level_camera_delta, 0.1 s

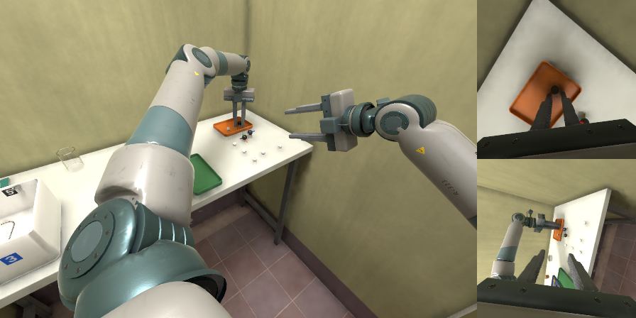R 155 259 511, -52 42 74, 24 91 -34, 59. L 3 431 847, 0 100 -1, 98 0 -17, 22. Camera 1253, 0 60 80, 100 0 0

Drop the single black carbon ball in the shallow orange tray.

R500500500 L499490500
